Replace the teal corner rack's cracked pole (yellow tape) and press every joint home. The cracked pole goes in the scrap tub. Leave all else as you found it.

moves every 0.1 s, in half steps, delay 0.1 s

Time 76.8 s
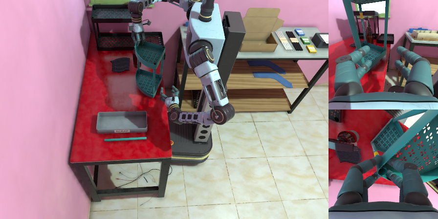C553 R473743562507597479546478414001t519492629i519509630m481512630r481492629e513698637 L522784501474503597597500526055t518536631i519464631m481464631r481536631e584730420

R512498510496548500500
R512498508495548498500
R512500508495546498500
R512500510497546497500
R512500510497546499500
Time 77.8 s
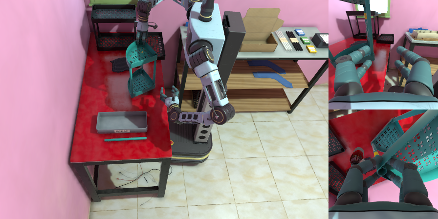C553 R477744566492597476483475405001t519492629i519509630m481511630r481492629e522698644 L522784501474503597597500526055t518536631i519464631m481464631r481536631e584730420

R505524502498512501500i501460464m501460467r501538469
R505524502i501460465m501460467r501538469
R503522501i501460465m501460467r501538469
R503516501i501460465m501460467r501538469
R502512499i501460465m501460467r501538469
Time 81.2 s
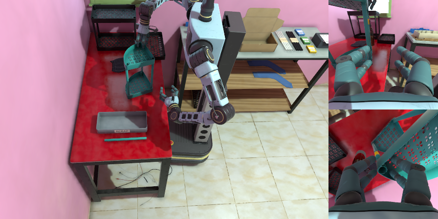C553 R478749567489597476474474407030t518477631i519523631m481523631r481477631e524699645 L520784503472502596596500528052t518534631i519465631m481466631r481535631e585731421

R510450503500514494500e496478500 L438504562501466502500t500492498i500514496m500514497r500486497e529550577
R509458495498522490500 L432504569501462502500t500498500i500503500m500503500r500497500
R507470484499530485500 L433504566499464503500t500489497i500518494m500517494r500483495
R505482474500536483500 L444502556499470503500t500502501i500499501m500499501r500501501
R505490468499540481500 L460502541501478502500t500502501i500497501m500497501r500503501
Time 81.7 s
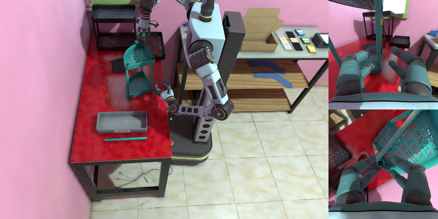C553 R480740567492597477462476411030t518477631i519523631m481523631r481477631e523696645 L508785515451501587587502549025t518521630i519480630m481480630r481520630e589741436

R508492465499544481500 L476500526
R512492463497544482500 L490500512500494500500
R519488461498546484500
R525484458498546484500
R530482456499546485500 Li500499500m500499500
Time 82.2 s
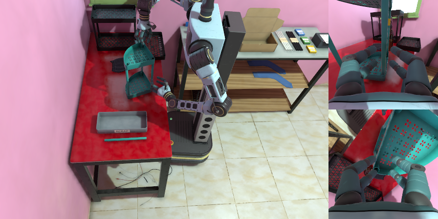C553 R481738560498597478433482428030t518477631i519523631m481523631r481477631e516696640 L502785521443500582582502557029t518523631i519478631m481478631r481522631e590745443

R533482457499546487500
R531484458503548490500
R529488459503548492500e470486473
R524494461507548495500
R518500463508548499500
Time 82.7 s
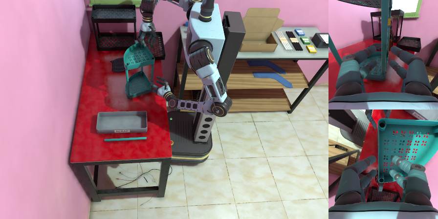C553 R487734551499598479411489456030t518477631i519523631m481523631r481477631e509695634 L502785521443500582582502557030t518523631i519477631m481477631r481522631e590745443

R516504464511546500500
R514508465511546502500
R516510464511548500500
R517510461508548499500
R520510458507548495500
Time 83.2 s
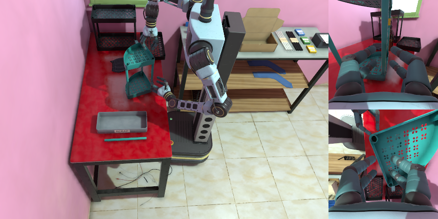C553 R490735543493599488401492488030t518477631i519523631m481523631r481477631e501692625 L502785521443501582582502557030t518523631i519477631m481477631r481522631e590745443

R521512455504548494500
R521512455504544494500
R521512460502540495500
R518512468500532496500
R515510477500522496500
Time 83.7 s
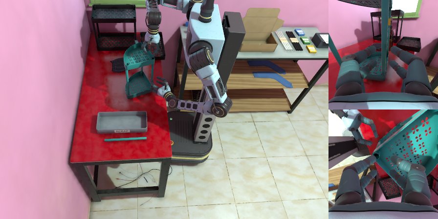C553 R494738534494600495402496522030t518477631i519523631m481523631r481477631e495692613 L502785521443500582582502557030t518523631i519477631m481477631r481522631e590745443

R509508486499514498500
hold
hold
hold
hold
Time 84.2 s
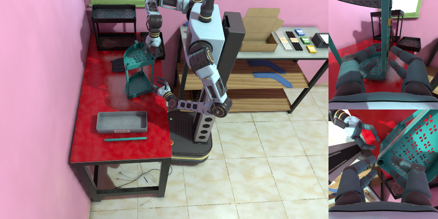C553 R496740531495600495405497532030t518477631i519523631m481523631r481477631e493693609 L502785521443500582582502557030t518523631i519477631m481477631r481522631e590745443

R503510501 L497500508
R503522501 L490500519
R503534501 L484500530499500503500
R502540499 L479500536
R502538499 L481500533
R502532499500498500500 L484500525
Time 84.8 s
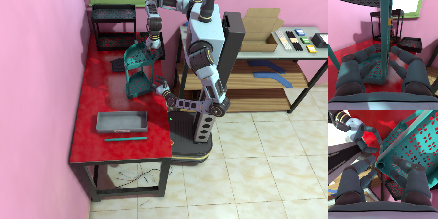C553 R495744531495600495405497532030t518477631i519523631m481523631r481477631e494695609 L499785525443500582582503557030t518523631i519477631m481477631r481522631e588748445

R502518499 L491500514
L497500508
hold
Rt500504500i500495500m500496500r500505500 Lt500495500i500505500m500505500r500496500
R503500501
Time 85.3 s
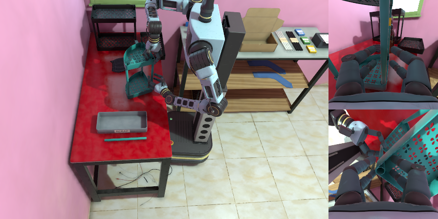C553 R495749531496600495405497531030t518477631i519523631m481523631r481477631e494697609 L497785528443500582582503557030t518523631i519477631m481477631r481523631e585750447

Rt500504500r500505500 Lr500496500
Rt500504500i500495500m500496500r500505500 Lt500495500i500505500m500505500r500496500
Rt500504500i500496500m500496500r500505500 Lt500495500i500505500m500505500r500496500
Rt500504500i500496500r500505500 Li500505500r500496500
Rt500504500i500496500m500496500r500505500 Li500505500m500505500r500496500
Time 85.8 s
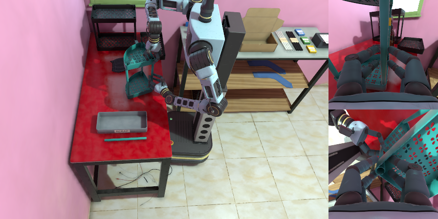C553 R496749531496600495405497531018t518483631i519517631m481518631r481484631e494697609 L497785528443500582582503557016t518516631i519483631m481483631r481517631e585750447

Rt500504500i500496500m500496500r500505500 Lt500501500i500505500m500505500r500496500
Rt500504500i500496500r500505500 Li500499500m500501500r500496500
Rt500504500i500496500m500496500r500505500 Lt500493497i500510496m500509496r500491496
Rt500499500i500495500m500499500r500501500 Lt500480491i500527485m500527485r500473486
Rt500505498i500492497m500492497r500509496 Lt500471483i500541470m500540470r500460471
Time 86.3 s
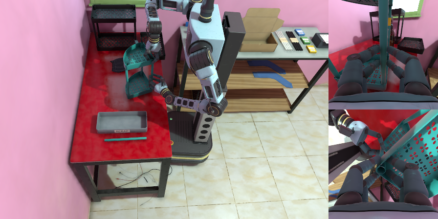C553 R496749531496600495405497531008t518488631i519512631m481513631r481490632e494697609 L497785528443500582582503557011t518514630i519487631m481487631r481514631e585750447

Rt500517491i500475486m500475486r500526485 Lt500470482i500543466m500542466r500458467
Rt500528483i500463472m500462473r500539470
Rt500522488i500470480m500469481r500531479 Lt501472483m500541467r500459468
Rt499520489 L502504499
L502506499
R502494499t499521488i500469479m500468479r500531478 L502508499
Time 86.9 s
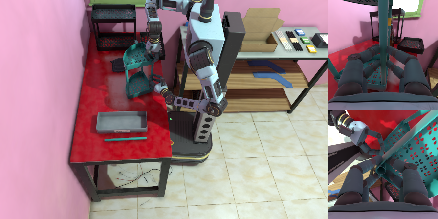C553 R496749531496600496405497531001t519491629i519509630m481511630r481493630e494697609 L497786528443500582582503557008t519512630i519488631m481488630r481512630e585750447

R502488499t499523486i500466475m500465475r500535474 L502512499
R502484499t499525485i500464472m500463473r500536471 L502514499
R503482501t499527482i500461467m500461468r500539466 L502516499
hold
R501482502
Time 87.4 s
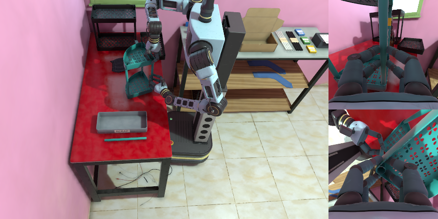C553 R496749531496600496405497531001t519491629i519508630m481510630r481493630e494697609 L497786528443499582582503557008t519512630i519488631m481488630r481512630e585750448

hold
R502482499
hold
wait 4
R503482501501500502500 L503518497
hold
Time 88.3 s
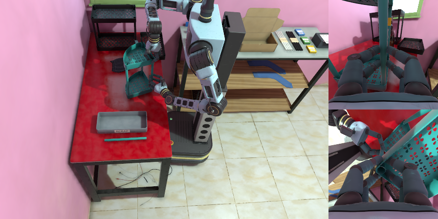C553 R496749531496600496405497531001t519492629i519508630m481510630r481493630e494697609 L496786528443499582582503557008t519512630i519488631m481488630r481512630e585750448

R503482501 L503520497
R503480501
L503522497497498497500
R500480500
hold
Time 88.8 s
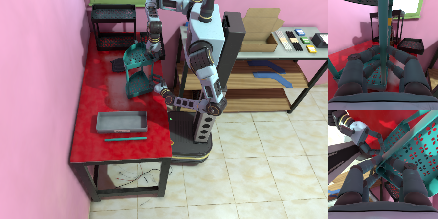C553 R496748531495600496405497531001t519492629i519508630m481510630r481493630e494697609 L497786528443498582582503557008t519512630i519488631m481488630r481512630e585750448

hold
R503482501
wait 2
R501482502499500496500
R501482502497500493500
R501482502496500491500
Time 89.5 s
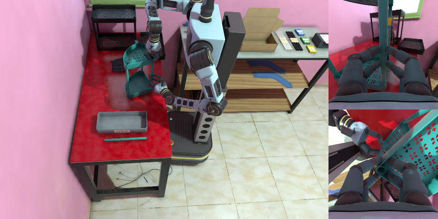C553 R496748531496600496405497531001t519492629i519508630m481510630r481493630e494697609 L497786528443499582582503557008t519512630i519488631m481488630r481512630e585750448

hold
L503520497
R502482499499500498500
hold
R502482499499500498500
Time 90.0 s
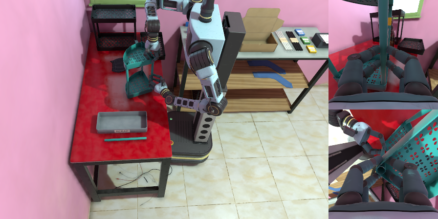C553 R496747531500600494405502531001t519492629i519508630m481510630r481493630e494698610 L497786528443499582582503557008t519512630i519488631m481488630r481512630e585750448

hold
R503482501499500498500
hold
R503482501
hold
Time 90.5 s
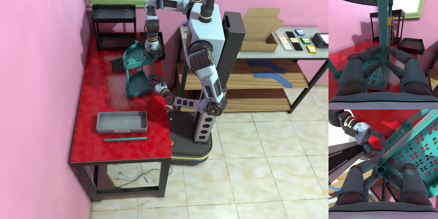C553 R495747531501600494405503531000t519492629i519508630m481510630r481493630e494697610 L497786528442499582582503558008t519512629i519488631m481488630r481512630e586750448

R500496500
hold
R501496502
hold
R501496502
R500496500
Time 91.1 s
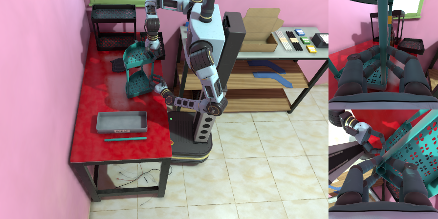C553 R496745531501600494405503531000t519492629i519508630m481510630r481493630e494697610 L497786528442498582582503558008t519512629i519488631m481488630r481512630e586750448

R500494500
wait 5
L501518502
R503498501 L503516501e493496498
R503500501 L502510499
R503504501 L502506499
R501506502 L502502499
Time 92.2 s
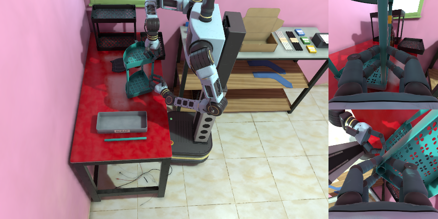C553 R496745531501600494405503531000t519492629i519508630m481510630r481493630e494696610 L497786528442499582582503558008t519512629i519488631m481488630r481512630e585749448

R503506501t499521488i500469478m500468479r500532477 L502498499t499478488i500534477m500534478r500467478
R502504499t500507496i500488494m500488494r500512494 L502496499t500492497i500513495m500513495r500487495
Rt500499500i500501500m500501500r500499500 Lt500501500i500499500m500499500r500501500
Rt500497500i500503500m500503500r500497500 L503496501t501503500i500497500m500497500r500503500
R503500501t500495500i500504500m500505500r500495500 Lt500505500i500496500m500495500r500505500
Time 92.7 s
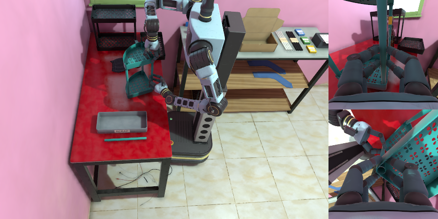C553 R495746531501600494405503531004t520490629i519511630m481512630r481492630e494697610 L497785528442500582582503558011t519513630i519486631m481487631r481514631e585749447

Rt499488501i500512500m500512500r500485500 Lt500512501i500489500m500488500r500511500
R503500501t499486501i500514500m500513500r500483500 Li500488500
R503496501t499491502i500511501m500508501r500489501 L505500496t500507501i500492500m500492500r500507500
R503490501t500497501i500504501m500502501 L509500490i500497500m500497500
R503470501r500500501 L519500476
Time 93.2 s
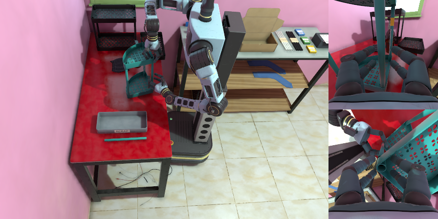C553 R495746531501600494405503531031t519476631i519524631m481524630r481476631e494697610 L497785528442501582582503558034t519525631i519474631m481475631r481525631e585749446

R505450502t500501500i500499500r500501500 L529500463
R505444502 L537500451
R505450502 L541500446
R504468500 L536500450
R503484501 L530500461
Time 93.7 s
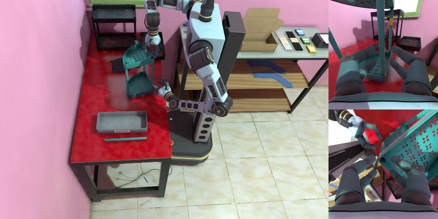C553 R496736531501600494405503531030t519477631i519523631m481523631r481477631e494693610 L503785519442501582582503558034t519525631i519475631m481475631r481525631e591744443

L519498476
hold
hold
hold
hold
R501500504500496500500 L492502497500504500500t500497499i500505499m500505499r500496499
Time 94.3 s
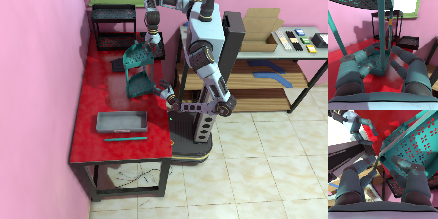C553 R496735531501600494405503531030t519477631i519523631m481523631r481477631e494692610 L506785514442501582582503558034t519525631i519475631m481475631r481525631e594741441

R499500509500490500500 L482502492500508500500t500491498i500516496m500515496r500485496
R496502517498482501500 L465504486501514497500t500496499i500508498m500507498r500493498
R492502523499474503500 L448504481501520497500t500489497i500517494m500517494r500483495e425520456
R488502530499466503500 L433504487501526497500t500504501i500493502m500493502r500507502e401524454
R485504534499460503500 L422504498501532497500t500505502r500508503
